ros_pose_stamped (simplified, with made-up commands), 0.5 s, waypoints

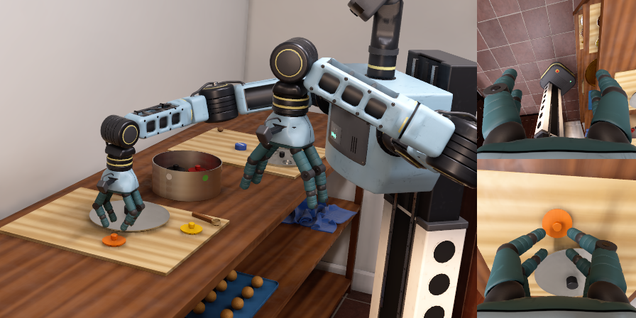R 598 -179 840, 0 0 -100, 80 -60 0, 30, tips 19 -23 131, 19 23 131, -19 23 131, -19 -23 131. L 402 349 1107, -1 0 -100, 63 -78 0, 112, tips 19 66 131, 19 -66 131, -19 -66 131, -19 66 131. Base. Camera 854 1457 1536, -30 -90 -30, -95 30 6
right_pose: {position: {x: 0.5981, y: -0.1785, z: 0.8396}, orientation: {x: 0.893, y: 0.450, z: 0.000, w: 0.000}}
right_gripper: {position: 0.0301}
right_thumb: {thumb_x: 0.0185, thumb_y: -0.0231, thumb_z: 0.1307}
right_index: {index_x: 0.0186, index_y: 0.0232, index_z: 0.1313}
right_middle: {middle_x: -0.0186, middle_y: 0.0230, middle_z: 0.1309}
right_ring: {ring_x: -0.0186, ring_y: -0.0227, ring_z: 0.1310}
left_pose: {position: {x: 0.4018, y: 0.3490, z: 1.1068}, orientation: {x: -0.943, y: -0.332, z: 0.003, w: 0.000}}
left_gripper: {position: 0.1117}
left_thumb: {thumb_x: 0.0186, thumb_y: 0.0661, thumb_z: 0.1310}
left_index: {index_x: 0.0186, index_y: -0.0661, index_z: 0.1311}
left_middle: {middle_x: -0.0186, middle_y: -0.0661, middle_z: 0.1311}
left_ring: {ring_x: -0.0186, ring_y: 0.0661, ring_z: 0.1310}
base: {forward: 0.0000, left: 0.0000, turn_left: 0.000}

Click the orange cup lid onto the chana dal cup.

right_pose: {position: {x: 0.5989, y: -0.1794, z: 0.8129}, orientation: {x: 0.893, y: 0.450, z: 0.000, w: 0.001}}
right_gripper: {position: 0.0294}
right_thumb: {thumb_x: 0.0185, thumb_y: -0.0234, thumb_z: 0.1299}
right_index: {index_x: 0.0186, index_y: 0.0229, index_z: 0.1309}
right_middle: {middle_x: -0.0186, middle_y: 0.0226, middle_z: 0.1311}
right_ring: {ring_x: -0.0186, ring_y: -0.0227, ring_z: 0.1311}
left_pose: {position: {x: 0.4018, y: 0.3488, z: 1.1069}, orientation: {x: -0.943, y: -0.332, z: 0.003, w: 0.001}}
base: {forward: 0.0000, left: 0.0001, turn_left: 0.000}
